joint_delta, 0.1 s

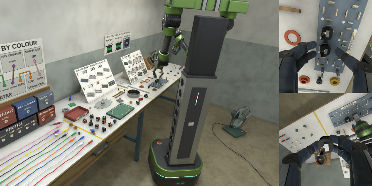R joints -38 16 113 -53 -111 -105, 514 -8 343, 27 3 -96, -49 86 -11, 15, tips 0 -17 144, 12 15 145, -12 15 146. L joints -1 12 77 34 -108 59, 504 152 82, 5 0 -100, -59 -80 -3, 38, tips 0 28 145, 12 -27 147, -12 -26 147. Torso joints 774. Base. Camera -1551 735 914, 88 -17 -45, -15 -99 9

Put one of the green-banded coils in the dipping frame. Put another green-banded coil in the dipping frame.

R500500500500500500485t500509497i500491497m500492497 L514491515491457487501t500500500i500500500m500500500 B500500500
